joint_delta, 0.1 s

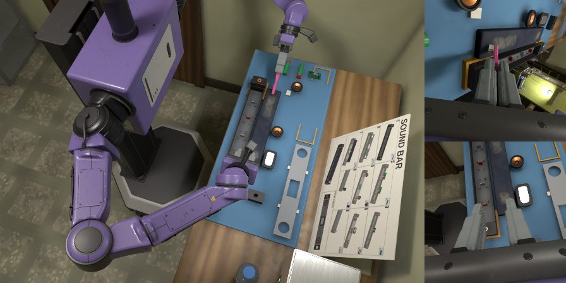R joints 106 71 66 121 114 56 -74, 426 -130 195, 0 72 -69, 100 0 0, 30. L joints 73 81 86 101 118 71 -23, 442 280 96, 0 -77 -64, 0 -64 77, 6. Torso joints 701. Base. Camera 486 -544 1160, -16 40 -90, 95 31 -2

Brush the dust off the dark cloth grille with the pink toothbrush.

R500498500499500500501500 L506500500505482500516494 B500500500
